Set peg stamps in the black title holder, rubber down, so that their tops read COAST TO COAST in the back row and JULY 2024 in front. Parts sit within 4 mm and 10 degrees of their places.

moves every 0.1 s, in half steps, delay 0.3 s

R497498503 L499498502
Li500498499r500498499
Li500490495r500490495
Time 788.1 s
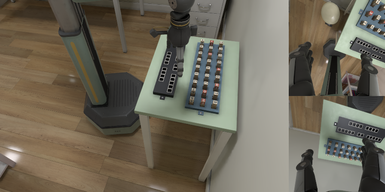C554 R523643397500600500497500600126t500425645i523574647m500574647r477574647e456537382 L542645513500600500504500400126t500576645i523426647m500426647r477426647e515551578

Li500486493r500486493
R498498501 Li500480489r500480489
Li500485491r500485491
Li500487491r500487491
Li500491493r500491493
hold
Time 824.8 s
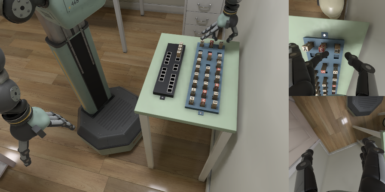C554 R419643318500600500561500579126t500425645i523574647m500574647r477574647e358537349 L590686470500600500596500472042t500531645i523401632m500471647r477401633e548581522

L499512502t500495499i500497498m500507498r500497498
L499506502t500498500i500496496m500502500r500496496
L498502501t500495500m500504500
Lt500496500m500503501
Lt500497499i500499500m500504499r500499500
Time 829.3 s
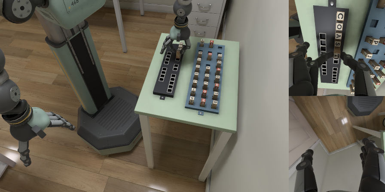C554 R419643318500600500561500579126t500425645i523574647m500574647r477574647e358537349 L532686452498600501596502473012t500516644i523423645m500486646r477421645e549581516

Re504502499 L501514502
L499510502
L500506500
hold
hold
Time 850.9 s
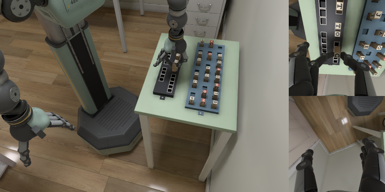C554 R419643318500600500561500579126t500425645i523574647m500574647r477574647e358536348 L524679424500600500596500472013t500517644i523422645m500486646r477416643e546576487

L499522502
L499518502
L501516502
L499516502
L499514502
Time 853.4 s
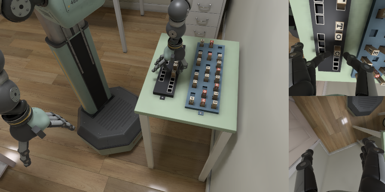C554 R419643318500600500561500579126t500425645i523574647m500574647r477574647e358536348 L524688424500600500596500472035t500528645i523408638m500475646r477408638e546582485

L545494492500446500500i500498498
L549498491500442500500r500496496
L551500491500438500500r500498498
L549498491500438500500
L551498491499438498500
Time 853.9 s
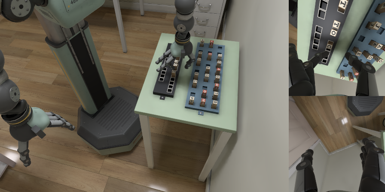C554 R419643318500600500561500579126t500425645i523574647m500574647r477574647e358536348 L532682423500600500600500505043t500531645i523398630m500471646r477402633e547579487

L550502493499440498500r500495495e497496488
L550504493498440501500e494492485
Re506502498 L551502491498440501500e496500485
L549504491500440500500
L547504492499444498500
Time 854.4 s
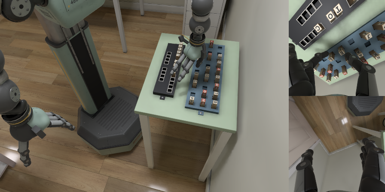C554 R419643318500600500561500579126t500425645i523574647m500574647r477574647e358536348 L546682420500600500581500559043t500531645i523398629m500471646r477403634e547581487

L538510494499454498500
L530506494500464500500
L518506499500476500500
L509506502499488498500
L504504501
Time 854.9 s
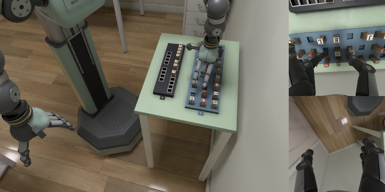C554 R419643318500600500561500579126t500425645i523574647m500574647r477574647e358536348 L559684417500600500540500592043t500531645i523398629m500471646r477402633e546584484

hold
L499498502498500501500
L499498504
L499498504500500500500
L499500504t500499500m500501500
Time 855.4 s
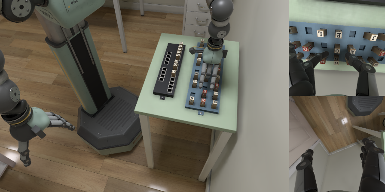C554 R419643318500600500561500579126t500425645i523574647m500574647r477574647e358536348 L562685416501600500528500596043t500531645i523398629m500471646r477402633e546586482

L501508502t500495500m500504500
L501516504t500492500m500508500
L501520504t500489500m500510500
L499520502t500488500m500511500
L499516502t500499500m500502500
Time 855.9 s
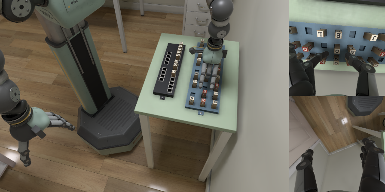C554 R419643318500600500561500579126t500425645i523574647m500574647r477574647e358536348 L562686416500600500528500596041t500530645i523398629m500472646r477402633e546586482

L499512502t500495499i500502502m500507498r500497497
L499506502t500498500i500499500m500501500r500495496
L499502502t500496500m500503501
L501500502t500496500m500502501
Lt500498499i500501500m500503499
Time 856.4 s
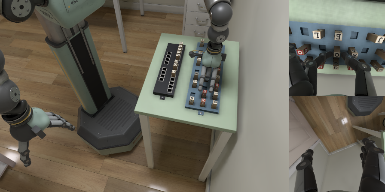C554 R419643318500600500561500579126t500425645i523574647m500574647r477574647e358536348 L562691416500600500528500596021t500520645i523398629m500482646r477402633e545589482

L499490502t500495498i500502502m500508497r500501501
L499478502t500492497i500505504m500512495r500505504
L501458504i500506505r500508506
L499444504i500507505r500507506e501462504
L491438504500508500500i500506505m500511496r500507505e501448504
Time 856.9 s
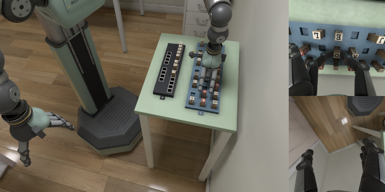C554 R419643318500600500561500579126t500425645i523574647m500574647r477574647e358536348 L562691416500600500528500596014t500517644i523401632m500485646r477399631e545589482

L483444505500518500500i500506504r500507504e499450502
L472464505500532500500i500506504r500507504e499468502
L462482506500544500500r500507504e498478499
L452494506501552502500i500504502r500507504
L448494506501558502500r500507504
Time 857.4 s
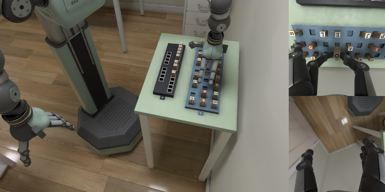C554 R419643318500600500561500579126t500425645i523574647m500574647r477574647e358536348 L560677416501600499535500594013t500516644i523409639m500485646r477410639e546578484

L446496506500562500500i500502501
L446496506500562500500i500504502r500503501
L446498508500560500500
L446500508500560500500
L446502506500560500500i500503501r500501501e494486487
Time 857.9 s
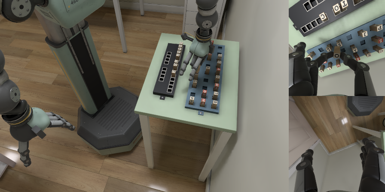C554 R419643318500600500561500579126t500425645i523574647m500574647r477574647e358536348 L548675417500600500575500566013t500516644i523415642m500486646r477419644e546573485

L446504506500560500500e494486485
L448504506500558500500e497500488
L452506506500554500500i500502501r500501500
L458508507501546502500
L468508504500536500500
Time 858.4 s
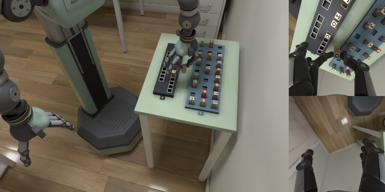C554 R419643318500600500561500579126t500425645i523574647m500574647r477574647e358536348 L533675418501600500599499514013t500516644i523420644m500486646r477421645e545570483

L480508503498524501500
L488506503498514501500
L495504505500506500500
hold
hold
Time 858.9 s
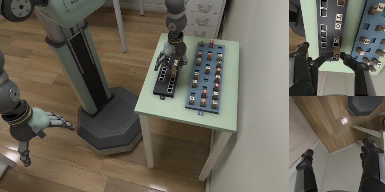C554 R419643318500600500561500579126t500425645i523574647m500574647r477574647e358536348 L523678419500600500597500475013t500516644i523422645m500486646r477422645e544571481

L499498502
L499500502
L499508502
L499516502
L501526502
L501534502501500502500
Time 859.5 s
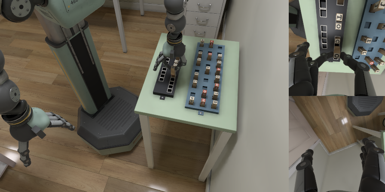C554 R419643318500600500561500579126t500425645i523574647m500574647r477574647e358536348 L522679419500600500596500472013t500516644i523422645m500486646r477422645e544571480

L499530502
L499522504
L501518502
L499516502
L499514502
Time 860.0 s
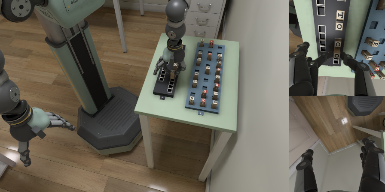C554 R419643318500600500561500579126t500425645i523574647m500574647r477574647e358536348 L522686419499600500596501472013t500516644i523422645m500486646r477422645e544576479

L501512502
L501512502
L499510504
hold
hold
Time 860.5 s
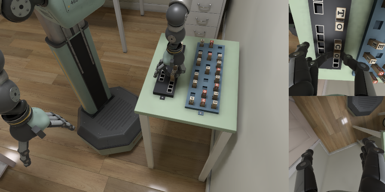C554 R419643318500600500561500579126t500425645i523574647m500574647r477574647e358536348 L522690419500600500596501472013t500516644i523422645m500486646r477422645e544579478

hold
L501500502t500494498m500508497
L501502502t500498499m500503499
Lt500501500m500499500
hold
